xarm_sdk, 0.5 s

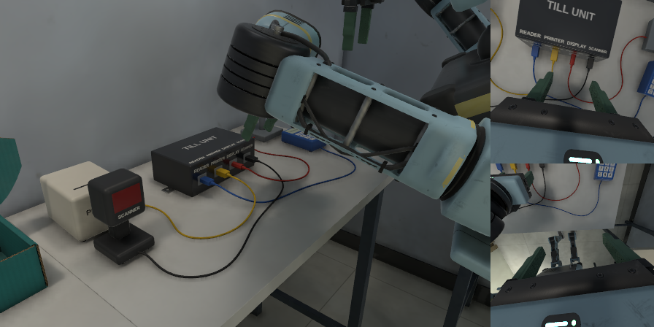R 391 -183 333, 0 0 -100, 0 -100 0, 110. L 556 -52 142, 40 -7 -91, -18 -98 -1, 70. Camera 168 697 443, 45 -79 -41, -87 -49 0
right.set_servo_cartesian([391.2, -182.8, 332.7, -180.0, 0.0, 0.0])
right.set_gripper_position(850)
left.set_servo_cartesian([556.2, -52.4, 142.4, -179.5, -24.2, -10.9])
left.set_gripper_position(541)

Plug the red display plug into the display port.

right.set_servo_cartesian([391.2, -183.0, 333.1, -180.0, 0.0, 0.0])
left.set_servo_cartesian([544.7, -50.3, 155.8, -179.6, -23.7, -10.8])
